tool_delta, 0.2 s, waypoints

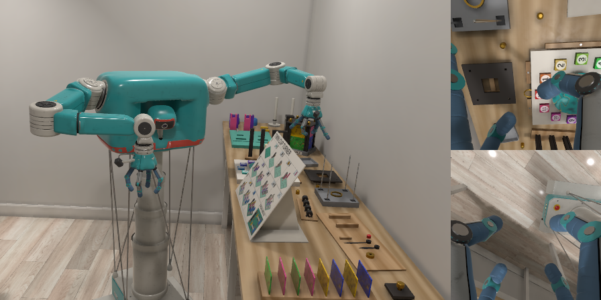R -235 537 1288, 1 100 0, 11 0 99, 67, tips 0 -40 123, 41 0 123, 0 40 123, -40 0 123. L 380 427 1718, 0 100 0, -71 -1 -70, 35, tips 0 24 111, 91 0 113, 0 -24 111, -96 0 109. Base. Camera 665, 2 29 96, 100 -6 0

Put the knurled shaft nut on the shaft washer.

R499499501500500500501i499500500m500500500r500500500 L502501500500500501501t500500499i503500497m500500500r500500500 B553500434
